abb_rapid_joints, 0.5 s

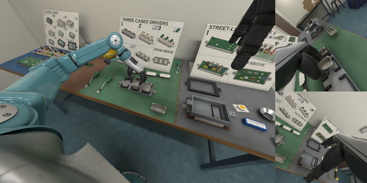R joints 150 17 -85 100 -82 96 -96, 455 -12 333, 0 0 -100, 100 0 0, 96, tips 15 -12 123, 21 106 124, 4 106 125. L joints 74 60 -50 95 104 -77 -49, 537 275 48, 1 -3 -100, -23 97 -3, 31, tips 15 -23 124, 21 -69 126, 4 -70 125. Torso joints 162. Base. Camera 201 44 411, 56 37 -74, 56 -83 0
T_ROB_R: MoveAbsJ [150.1,16.5,-84.6,100.1,-81.6,96.1,-95.6], vmax, fine, tool0;
T_ROB_R: g_MoveTo 96.0;
T_ROB_R: Set_thumb [15.0,-12.0,123.1];
T_ROB_R: Set_index [21.2,105.6,124.3];
T_ROB_R: Set_middle [4.0,106.3,125.3];
T_ROB_L: MoveAbsJ [74.3,59.7,-50.2,94.9,104.3,-76.7,-48.7], vmax, fine, tool0;
T_ROB_L: g_MoveTo 31.5;
T_ROB_L: Set_thumb [15.2,-23.0,124.1];
T_ROB_L: Set_index [21.0,-69.0,125.5];
T_ROB_L: Set_middle [4.1,-70.0,125.3];
Set_torso [161.7];
Set_base [0.0,0.0,0.0];

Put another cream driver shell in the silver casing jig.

T_ROB_R: MoveAbsJ [150.2,16.5,-84.5,100.0,-81.5,96.2,-95.7], vmax, fine, tool0;
T_ROB_L: MoveAbsJ [74.0,59.5,-52.6,92.8,105.9,-75.1,-50.5], vmax, fine, tool0;
T_ROB_L: g_MoveTo 16.6;
T_ROB_L: Set_thumb [15.6,-29.0,123.0];
T_ROB_L: Set_index [20.8,-65.3,124.8];
T_ROB_L: Set_middle [4.2,-69.2,124.8];
